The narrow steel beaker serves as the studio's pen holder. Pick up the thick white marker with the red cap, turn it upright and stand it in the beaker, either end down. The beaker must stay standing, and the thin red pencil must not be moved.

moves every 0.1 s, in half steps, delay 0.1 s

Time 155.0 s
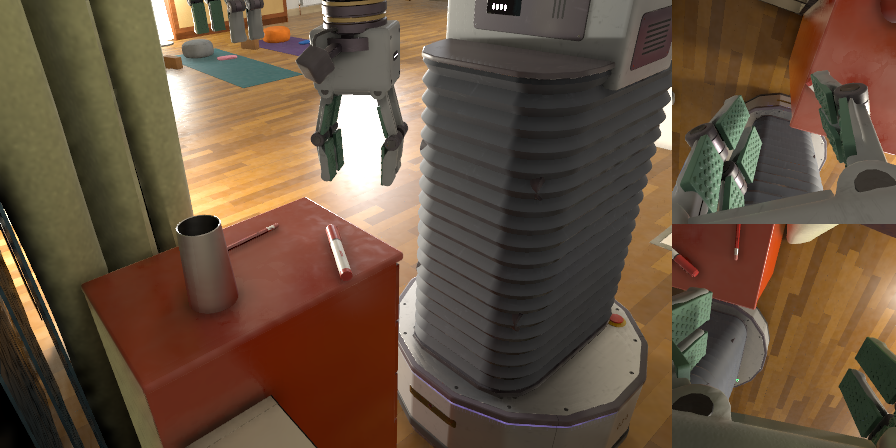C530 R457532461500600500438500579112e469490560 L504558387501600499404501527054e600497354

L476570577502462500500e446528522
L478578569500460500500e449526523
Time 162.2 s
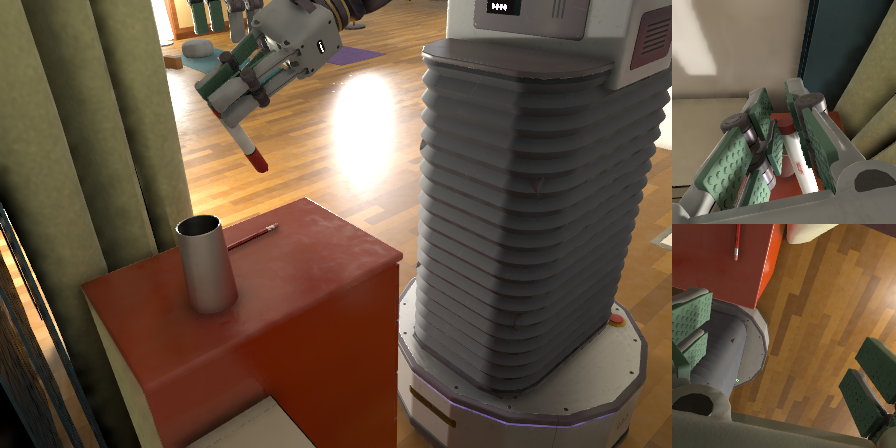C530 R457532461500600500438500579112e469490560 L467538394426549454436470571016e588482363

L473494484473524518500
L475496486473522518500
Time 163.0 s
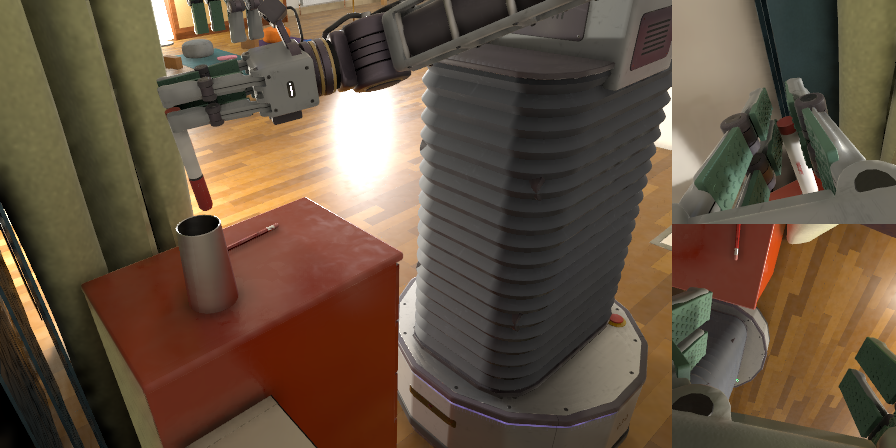C530 R457532461500600500438500579112e469490560 L455537389404509474473492596016e591490360

L499496498483514512500
L502496500492508506500
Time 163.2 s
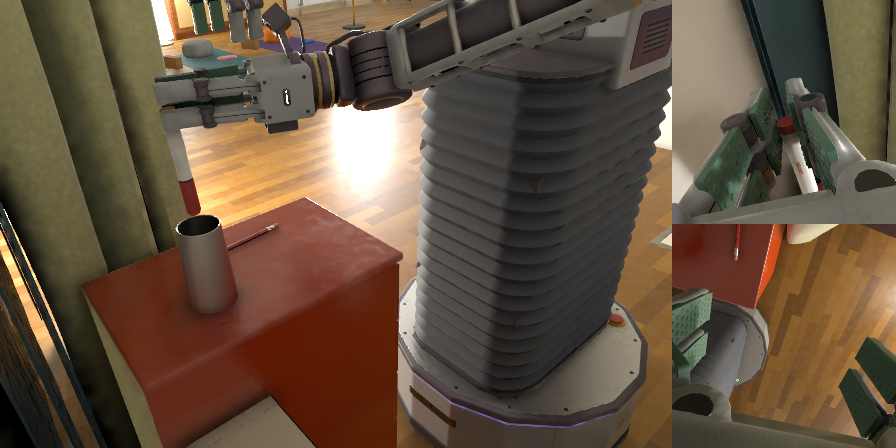C530 R457532461500600500438500579112e469489560 L455537388402502480480498598016e592493358

hold
hold
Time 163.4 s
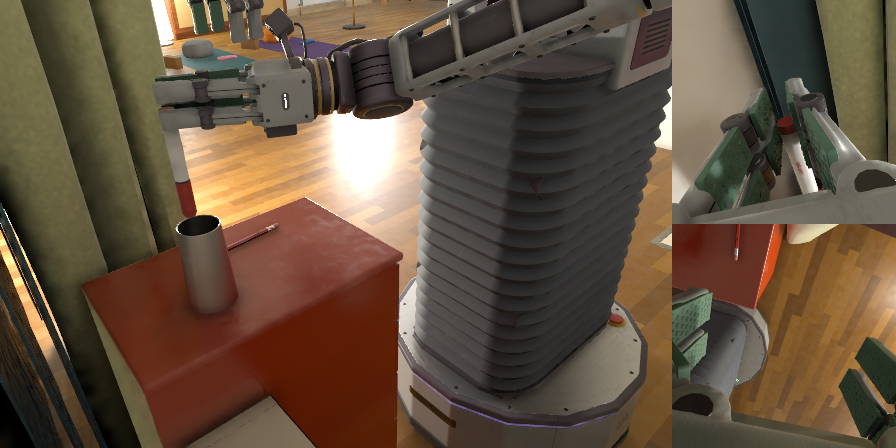C530 R457532461500600500438500579112e469489560 L455537388402500482482500598016e593494358

hold
L502516499
L502536499e487526503
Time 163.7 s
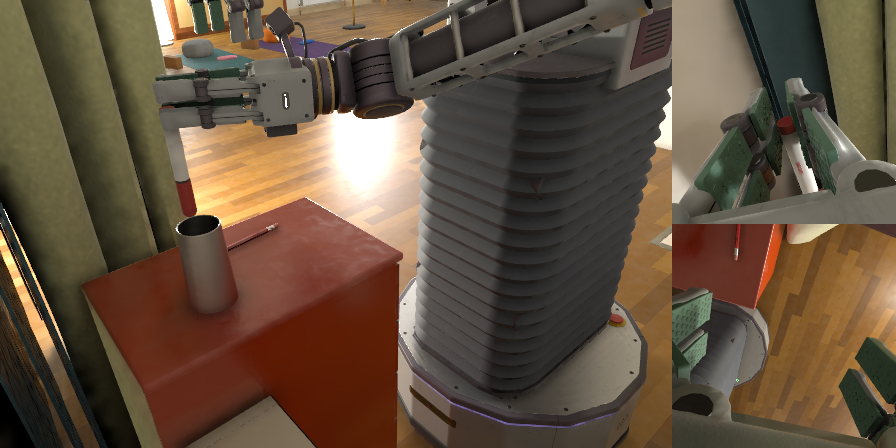C530 R457532461500600500438500579112e469489560 L455537388402500482482500598016e593494358

L502560500e483540504
L502574500500500502500e478546507
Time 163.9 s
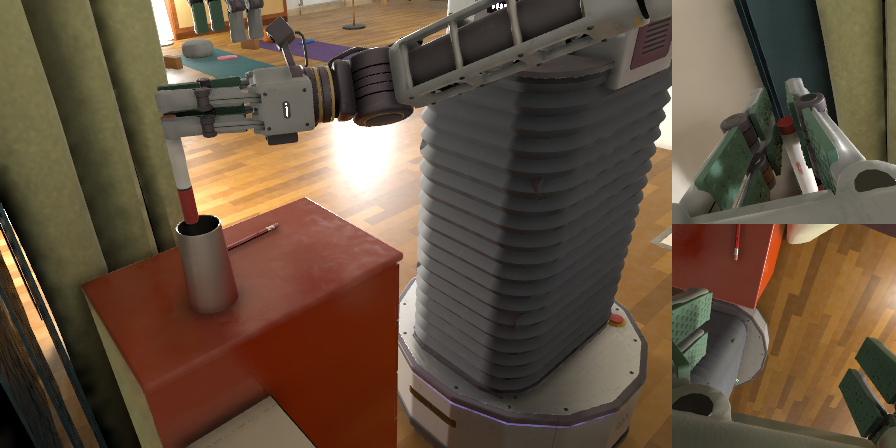C530 R457532461500600500438500579112e469490560 L455541388402500482482500598016e592497358

Re497502493 L504586501e477554509
Re497504493 L504582499e479554510
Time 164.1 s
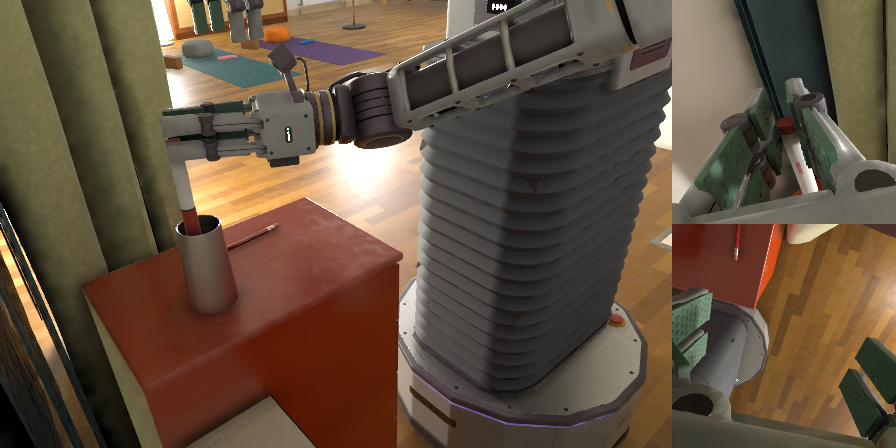C530 R457532461500600500438500579112e469490560 L454549388402500482482500598016e590501358

L504570499e481548510
Re499498496 L503558503e484540509
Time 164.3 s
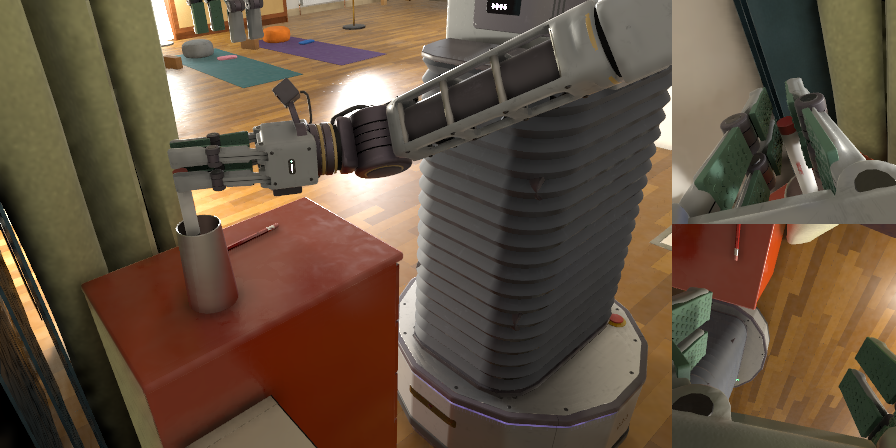C530 R457532461500600499438500579112e469490560 L455558388402499482482500598016e588506359

L502540500
L502520499
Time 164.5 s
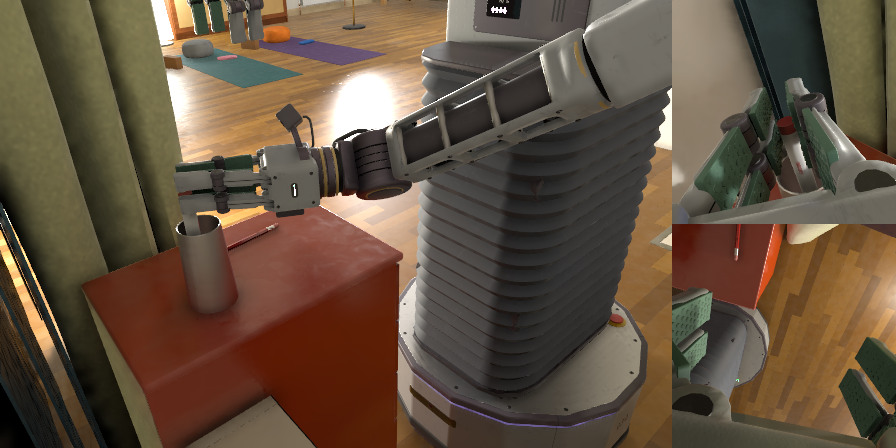C530 R457532461500600500438501579112e469491560 L455563388402499482482500598016e587511360

L504514499
hold
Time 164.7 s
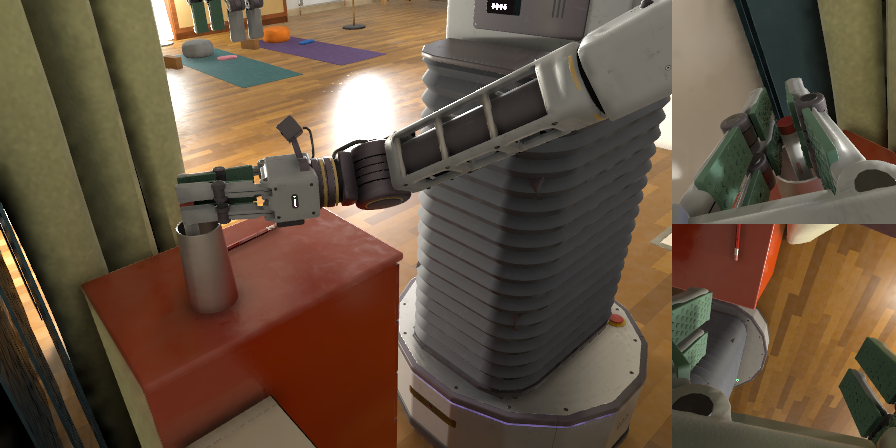C530 R457532461500600500438500578112e469489560 L455568388402500482482500598016e586513360

L502496500
hold
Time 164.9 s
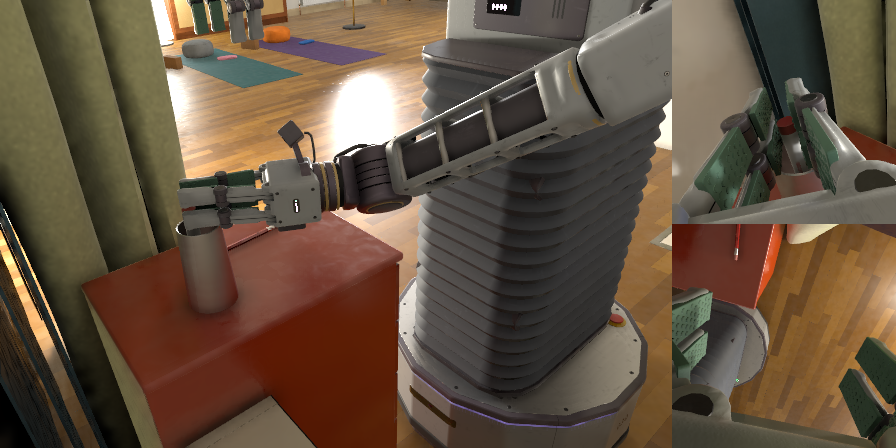C530 R457532461500600500438500579112e469490560 L455569388402500482482500598016e586513360

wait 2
L502498500
L502504500
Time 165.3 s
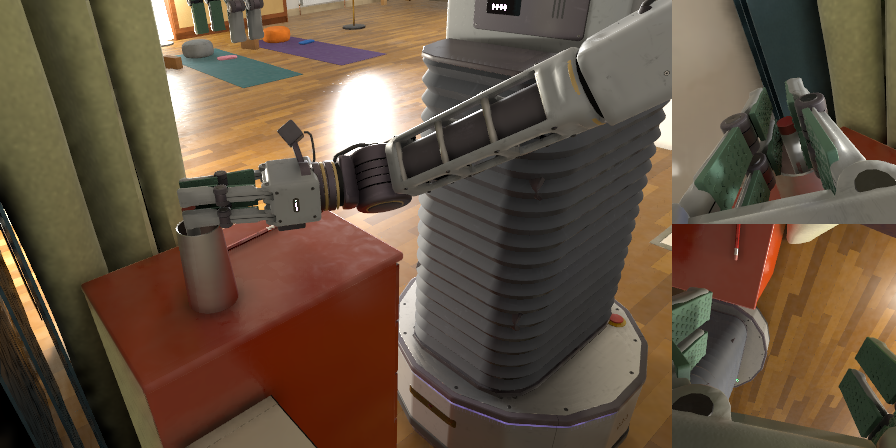C530 R457532461500600500438500579112e469490560 L455568388402500482482500598016e586513360

L502508500
L502508499
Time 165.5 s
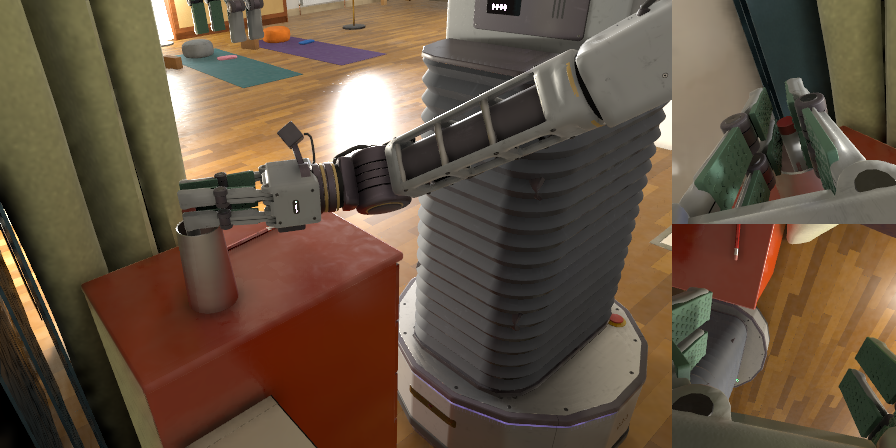C530 R457532461500600500438500579112e469490560 L455569388402500482482500598016e586514361

L502496499
hold
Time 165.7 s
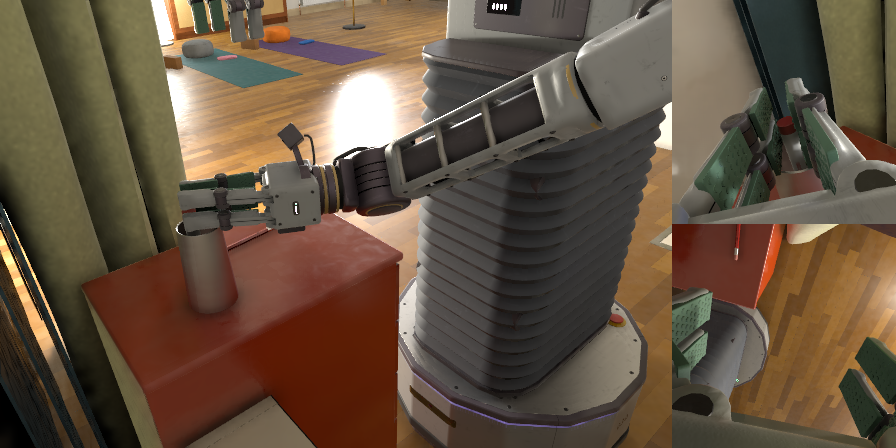C530 R457532461500600500438500579112e469489560 L454569388402499482482500598016e586514361

hold
hold
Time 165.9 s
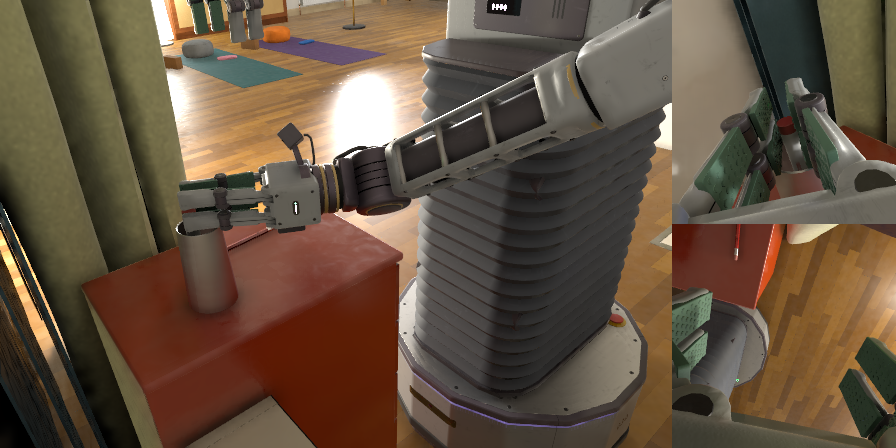C530 R457532461500600500438500579112e469490560 L454569388402500482482500598016e586514361

L504496501
hold
L502496500500500500534
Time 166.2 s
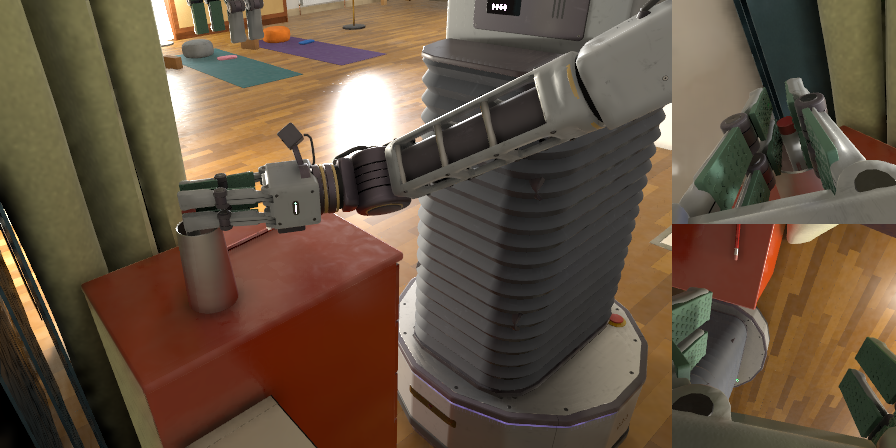C530 R457532461500600500438500579112e469490560 L455569388402500482482500598016e586514360

L502496499
hold
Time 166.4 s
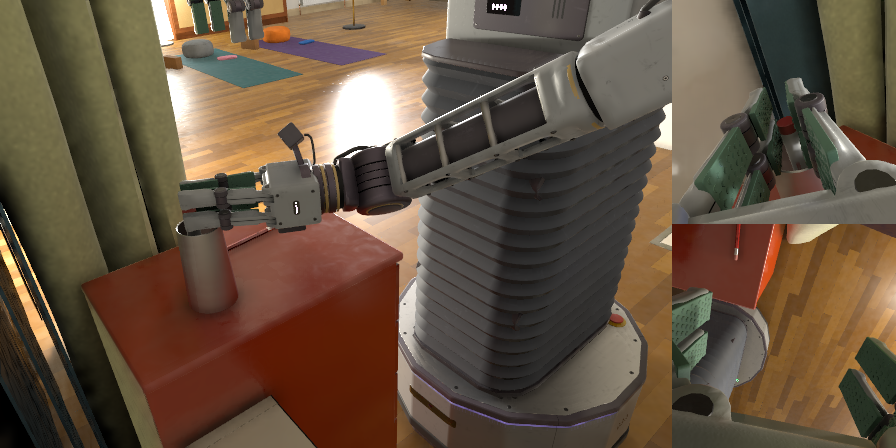C530 R457532461500600500438500579112e469490560 L455569388402500482482500598017e586514360

hold
hold
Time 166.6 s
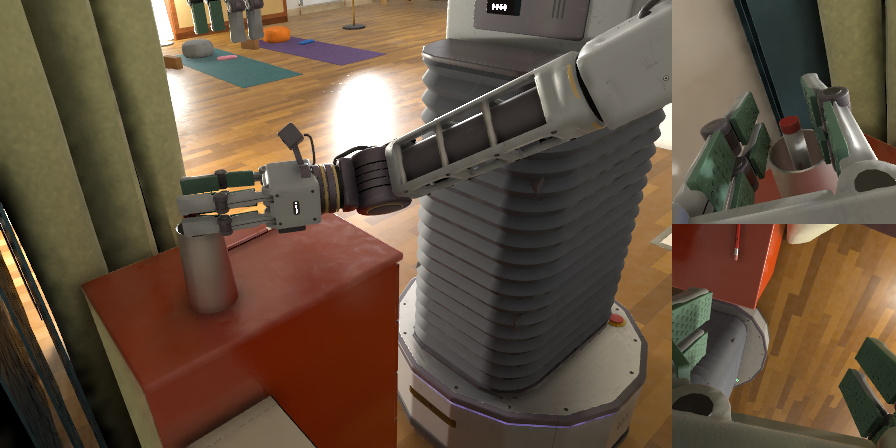C530 R457532461500600500438500579112e469490560 L455569388402500482482500598048e586514360

hold
L504494501500500500512
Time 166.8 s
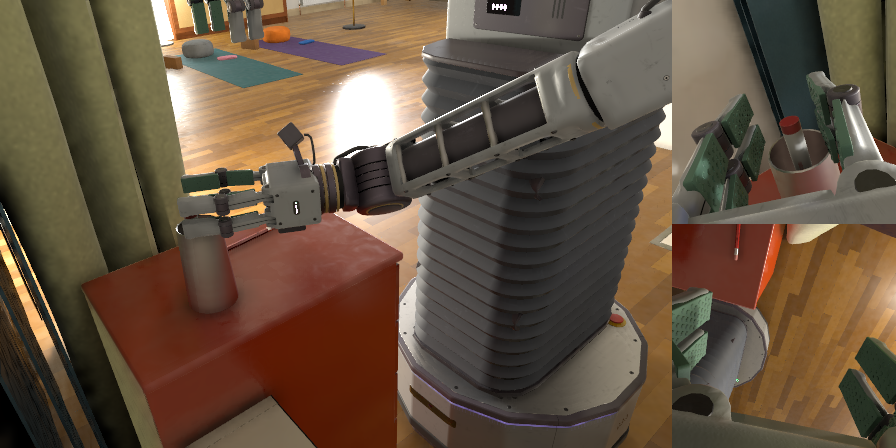C530 R457532461500600500438500579112e469490560 L455569388402500482482500598050e586514360

L506480501
L508460502
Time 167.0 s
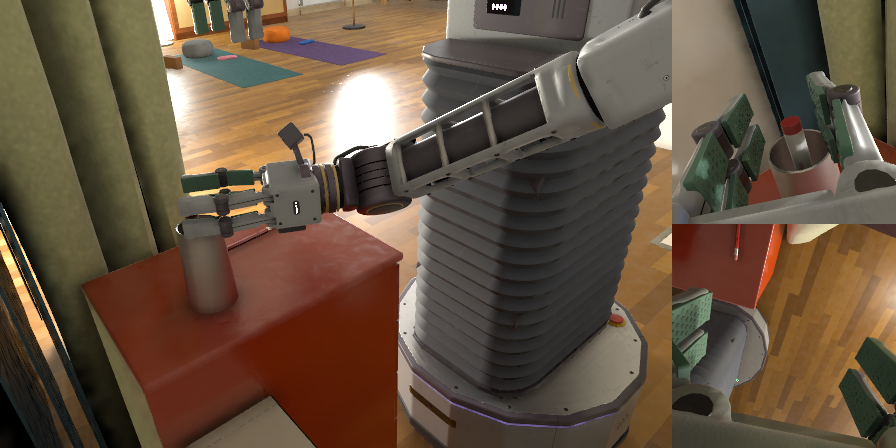C530 R457532461500600500438500579112e469490560 L455569388402500482482500598050e587514360

L516434502e515460489
Re497504493 L526414504e526446484
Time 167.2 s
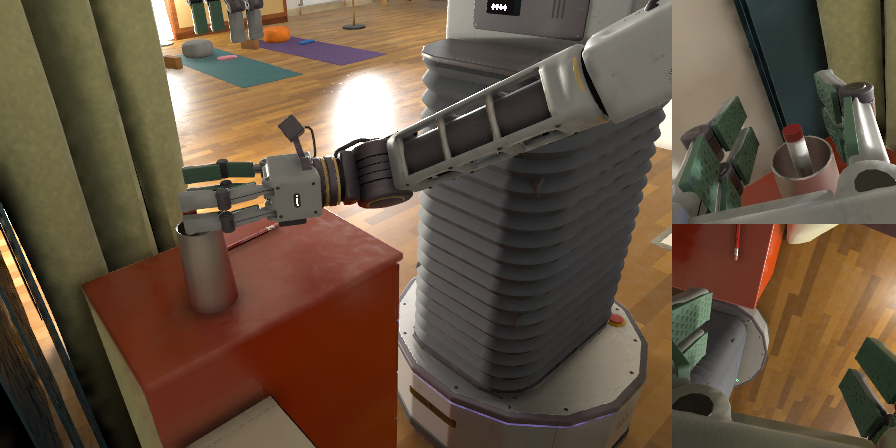C530 R457532461500600500438500579112e469490560 L455566388402500482482500598062e588512359

L536400506e535442483
L542396506e545442482
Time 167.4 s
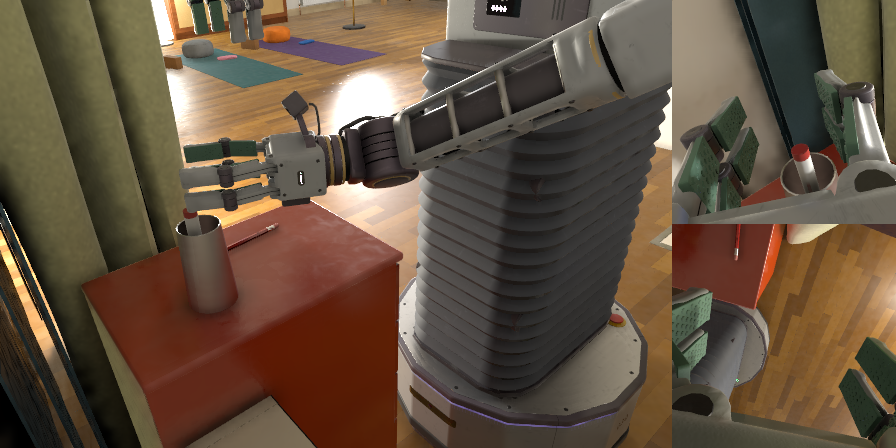C530 R457532461500600500438500579112e469490560 L458558389402500482482500598062e591507358

L539412507e540450487
L532434505e533462491
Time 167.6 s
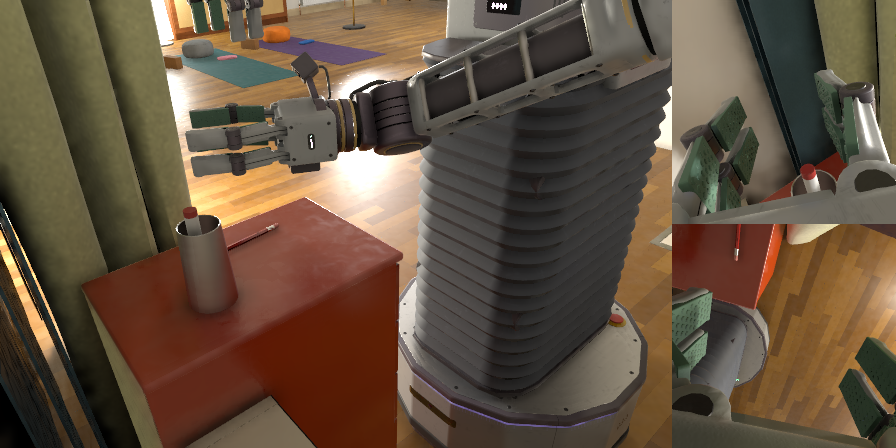C530 R457532461500600499438500579112e469490560 L462547389402500482482500598062e596500356

L518460502e517480496
L508488502
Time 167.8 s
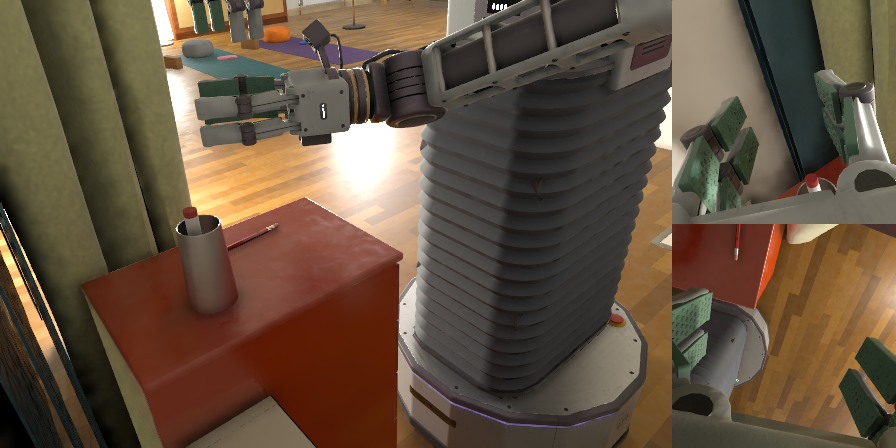C530 R457532461500600500438500579112e469490560 L465539390402500482482500598062e600495355

hold
hold
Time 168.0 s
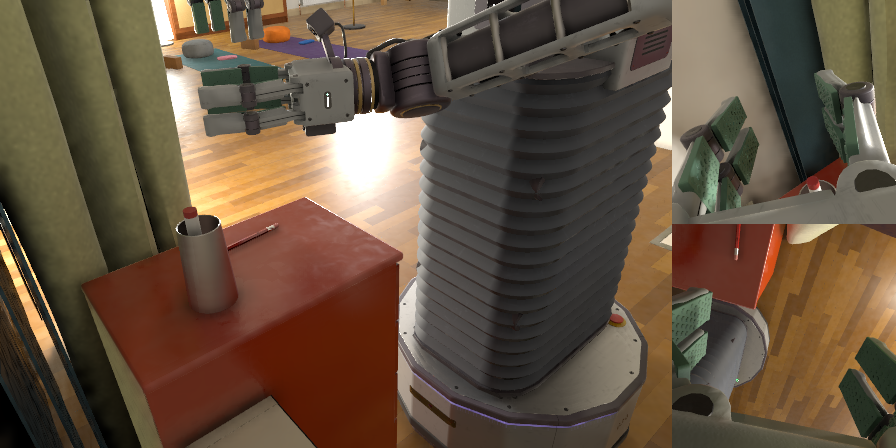C530 R457532461500600500438500579112e469490560 L466538390402500482482500598062e600494354

hold
hold
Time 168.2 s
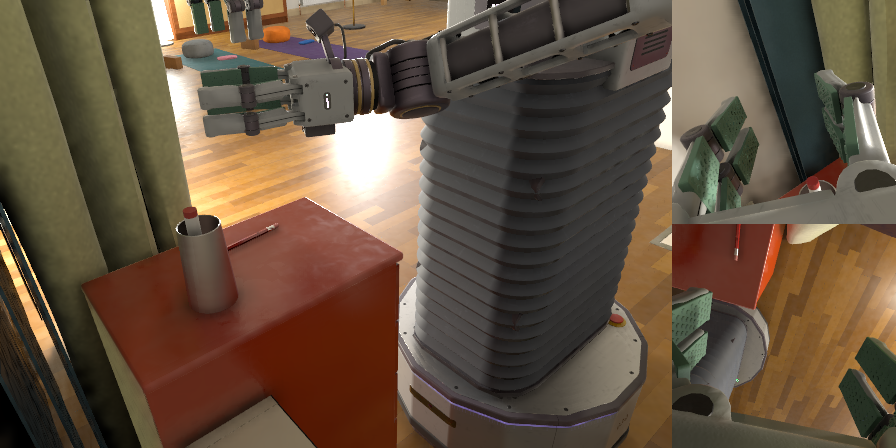C530 R457532461500600500438500579112e469490560 L466538390402500482482500598062e600495354

hold
hold
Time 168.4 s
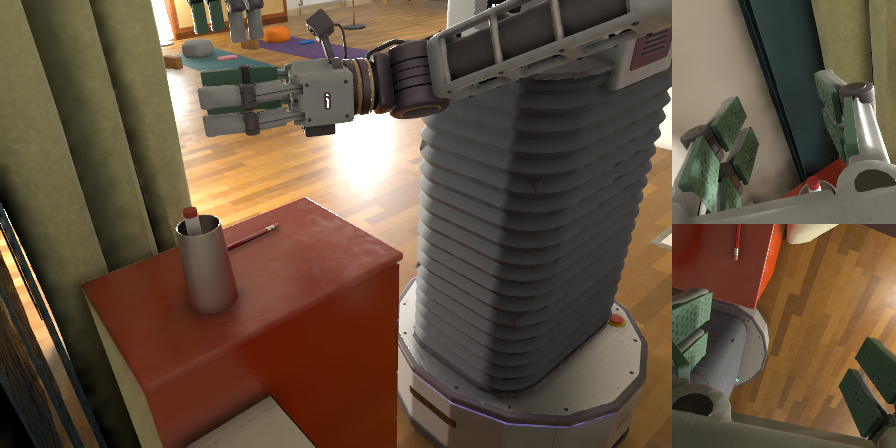C530 R457532461500600500438500578112e469490560 L466538390402500482482500598062e600495354

hold
hold
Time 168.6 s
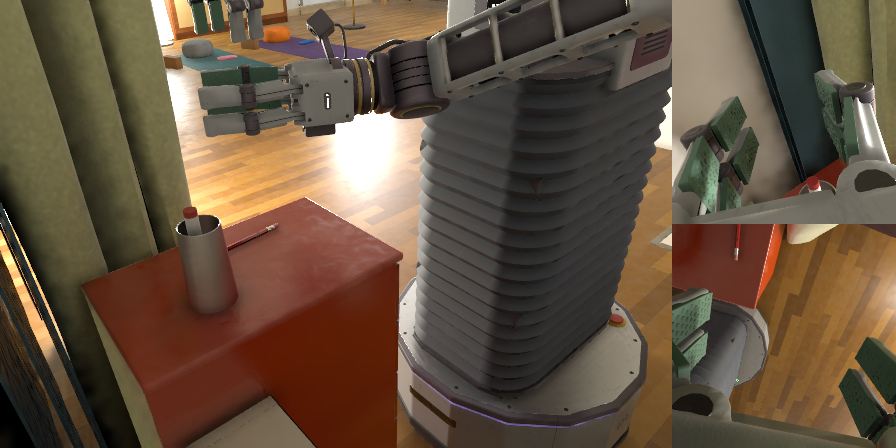C530 R457532461500600500438500578112e469490560 L466538390402500482482500598062e600495354

hold
hold
